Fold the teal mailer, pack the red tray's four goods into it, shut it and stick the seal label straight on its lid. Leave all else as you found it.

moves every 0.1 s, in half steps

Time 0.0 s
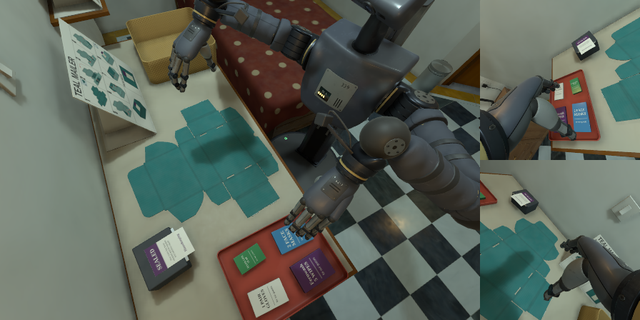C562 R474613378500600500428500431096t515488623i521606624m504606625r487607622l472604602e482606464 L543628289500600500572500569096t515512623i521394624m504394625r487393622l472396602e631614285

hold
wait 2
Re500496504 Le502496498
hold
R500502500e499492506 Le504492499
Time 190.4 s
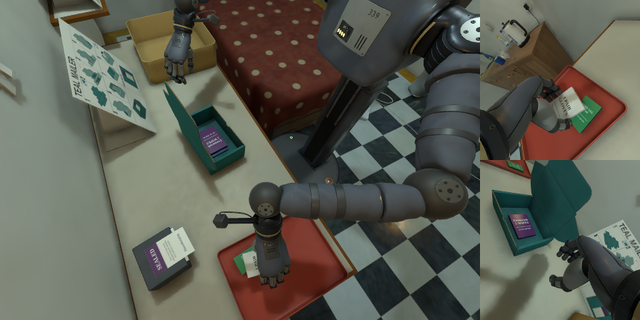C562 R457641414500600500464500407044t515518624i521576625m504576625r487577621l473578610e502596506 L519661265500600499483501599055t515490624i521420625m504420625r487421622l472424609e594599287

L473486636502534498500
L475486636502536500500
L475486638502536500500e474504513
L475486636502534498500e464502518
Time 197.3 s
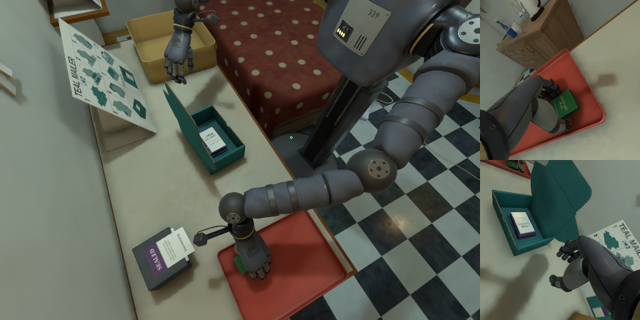C562 R457641414500600500464500407044t515518624i521576625m504576625r487577621l473578610e502596506 L511678264500600500449500586060t515491624i521416625m504416625r487415622l473413609e574608303

Lr500505500l500506500
Li500505500m500505500r500505500l500505500
Lt500495500i500505500m500505500r500505500l500505500
Lt500495500r500505500l500506500
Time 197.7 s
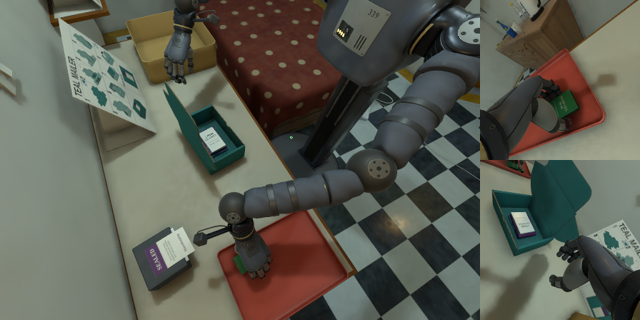C562 R457641414500600500464500407044t515518624i521576625m504576625r487577621l473578610e502596506 L511678264500600500449500586054t515489624i521420625m504421625r487422622l473421609e574608303

Lt500495500i500505500m500504500r500505500
Lt500499500i500505500m500504500r500505500l500505500
Lm500504500r500505500l500505500
Li500505500m500504500r500505500l500505500
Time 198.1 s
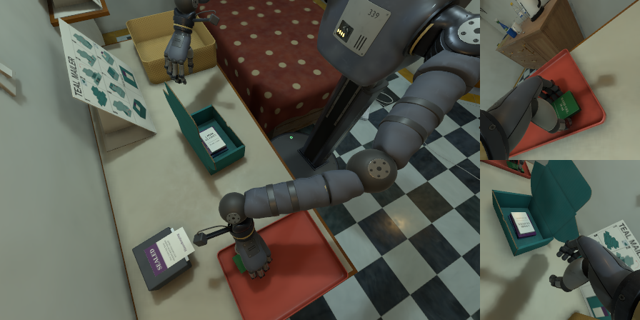C562 R457641414500600500464500407044t515518624i521576625m504576625r487577621l473578610e502596506 L511678264500600500449500586050t515489624i521422625m504426625r487428622l473428609e574608303

Li500500501m500504500r500500499l500505500
Lt500499500i500499500m500504500r500499500l500505500
Lt500493500i500502500m500499500r500501500l500497500
Lt500487499i500505499m500501499r500501500
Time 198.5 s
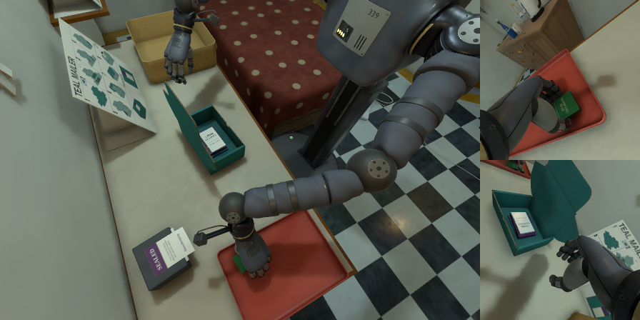C562 R457641414500600500464500407044t515518624i521576625m504576625r487577621l473578610e502596506 L511678264500600499449501586050t515489624i521422625m504427625r487428622l473430609e574608303

L500510502502500500500t501483498i500508499m500502499r500502500
Li500508499m500504499r500502499
Lt501484498i500507499m500507499r500503499l500501500
L502510500l500502500
hold
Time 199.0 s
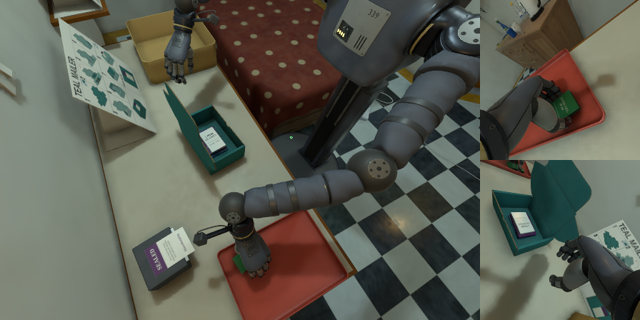C562 R457641414500600500464500407044t515518624i521576625m504576625r487577621l473578610e502596506 L511678264500600500449500586045t516486624i521425625m503427625r487428621l473429609e574608303

L502510500
L502506500
L502482502
L501452508502504498500
L495422538500516500500t499485498r501502500e527468463
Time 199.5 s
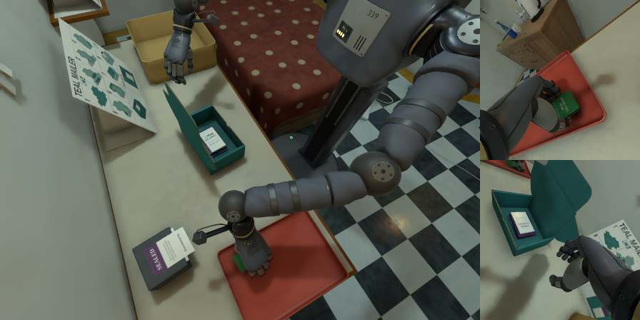C562 R457641414500600500464500407044t515518624i521576625m504576625r487577621l473578610e502596506 L511674265500600500450500587045t516486624i521425625m503427625r487428621l473429609e576606300

L493416574500530500500e533466462
L493438608500542500500e530480471
L490464628500550500500e518496486
L489480638502554498500e506502497
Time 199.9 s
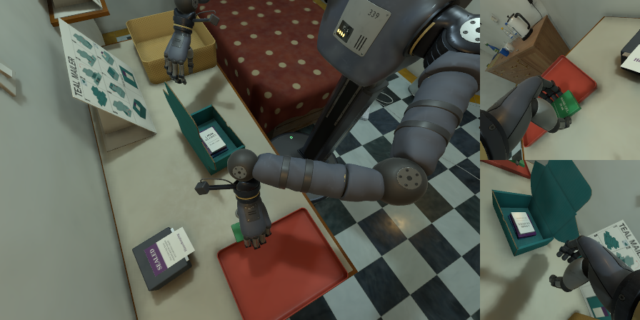C562 R457641414500600500464500407044t515518624i521576625m504576625r487577621l473578610e502596506 L509661286500600499477501597045t516486624i521425625m503427625r488428622l473429609e582602294

L489482638502556498500e496500503
L491482640502556500500e485500510
L491480640502554500500e476500517
L485482637500554500500e467500524
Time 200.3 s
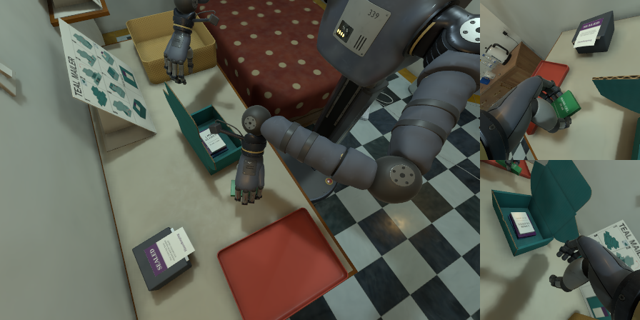C562 R457641414500600500464500407044t515518624i521576625m504576625r487577621l473578610e502596506 L507657315500600500517500598045t516486624i521425625m503427625r488428622l473429609e579602296

L475484634500556500500e456496533
L460490630502554498500t498485498m501507498r500503499e446496544
L442494624502552498500e441496553
L427498616502550500500e438494561
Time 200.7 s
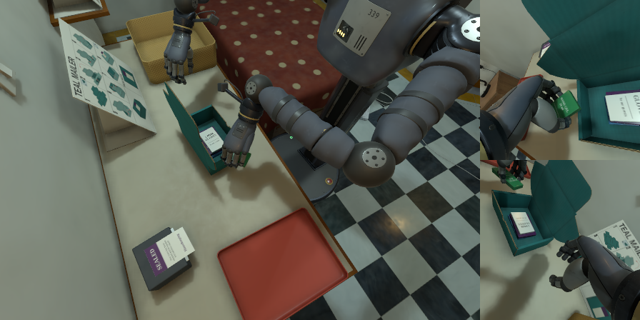C562 R457641414500600500464500407044t515518624i521576625m504576625r487577621l473578610e502596506 L499654343501600500555500584045t515486624i521425625m504427625r488428621l473429609e568601305

L420502611502548502500e441492565
L423514601500546502500
L433530586500540500500
L456552559502526500500
